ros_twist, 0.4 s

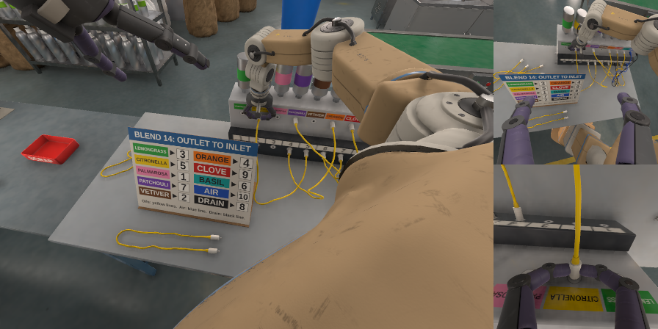R 480 -536 177, 15 -21 -97, 80 59 0, 9, tips 0 -14 129, 0 12 129. L 365 -164 555, 11 -57 -81, -83 -51 25, 126, tips 0 75 146, 0 -74 147. Base. Head -45 52. Camera 67 -54 700, 43 -43 -79, -71 -71 0

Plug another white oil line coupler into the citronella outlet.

right_twist: {linear: {x: 0.010, y: -0.013, z: 0.001}, angular: {x: 0.00, y: 0.00, z: 0.00}}
right_gripper: {position: 0.000}
right_thumb: {thumb_x: 0.000, thumb_y: 0.015, thumb_z: -0.013}
right_index: {index_x: 0.000, index_y: -0.023, index_z: -0.022}
left_twist: {linear: {x: -0.001, y: 0.002, z: 0.000}, angular: {x: 0.00, y: 0.00, z: 0.00}}
left_gripper: {position: 0.126}
left_thumb: {thumb_x: 0.000, thumb_y: 0.000, thumb_z: 0.000}
left_index: {index_x: 0.000, index_y: 0.000, index_z: 0.000}
cmd_vel: {linear: {x: 0.000, y: 0.000}, angular: {z: 0.000}}
head: {pan: 0.00, tilt: 0.00}
